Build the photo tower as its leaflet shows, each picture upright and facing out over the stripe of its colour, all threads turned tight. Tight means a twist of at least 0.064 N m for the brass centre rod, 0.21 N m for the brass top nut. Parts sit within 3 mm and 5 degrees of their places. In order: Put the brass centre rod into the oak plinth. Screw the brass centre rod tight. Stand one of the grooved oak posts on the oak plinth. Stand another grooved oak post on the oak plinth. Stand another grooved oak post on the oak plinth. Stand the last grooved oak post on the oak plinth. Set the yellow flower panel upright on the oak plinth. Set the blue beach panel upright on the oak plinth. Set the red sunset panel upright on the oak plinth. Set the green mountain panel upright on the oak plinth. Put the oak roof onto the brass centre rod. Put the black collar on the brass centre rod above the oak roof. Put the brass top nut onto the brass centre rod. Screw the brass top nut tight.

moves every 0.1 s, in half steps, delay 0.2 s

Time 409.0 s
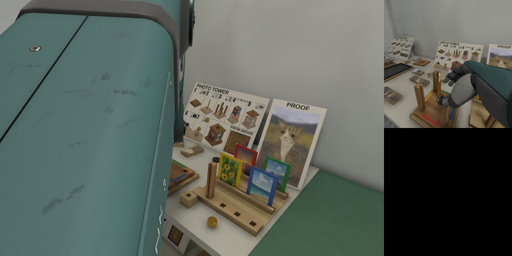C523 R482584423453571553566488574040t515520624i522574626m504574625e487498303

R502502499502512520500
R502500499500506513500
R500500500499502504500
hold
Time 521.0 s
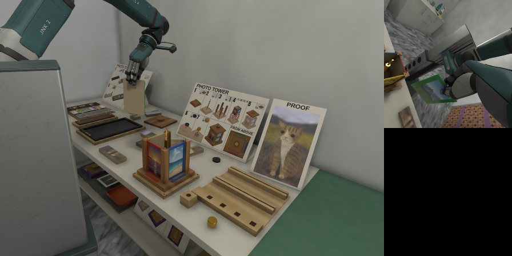C523 R449547468474596496468487406000t516540625i522554625m505553626e422472426

hold
hold
B500500500
R499502503e501494502
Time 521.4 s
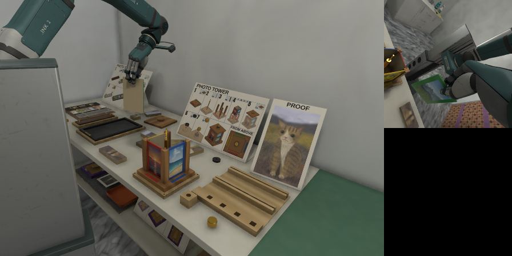C523 R449547469473596496467488406000t516540625i522554625m505553626e421472429

Re503486503
Re506478506
Re506476506
Re506478505
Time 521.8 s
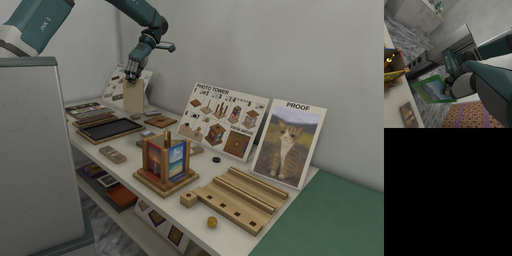C523 R449547469473596496468487406000t516540625i522554625m505553626e421470430

R498498501
R500498500e501492502
hold
hold
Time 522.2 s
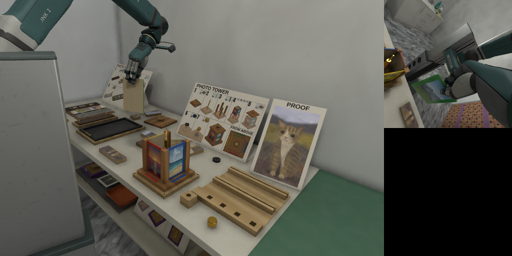C523 R449547469473596496468487406000t516540625i522554625m505553626e422467431

hold
hold
R517504493501504502500
R537510484503508501500
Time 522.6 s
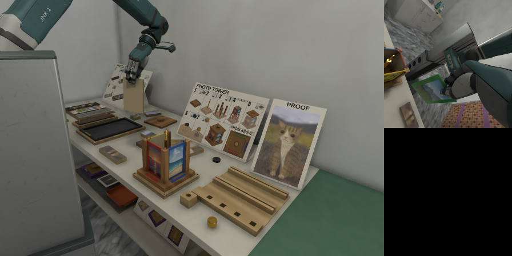C523 R449547469473596496467488406000t516540625i522554625m505553626e422467431

R561516474503514503500
R578520467504516505500
R588526461506518505500
R594528460506518505500
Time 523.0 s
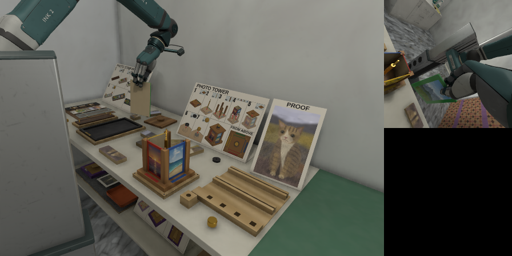C523 R461550464470596501460488409000t516540625i522554625m505553626e429470430

R594528460506518505500
R593526462505516503500
R583524465505514503500
R573524471505512503500
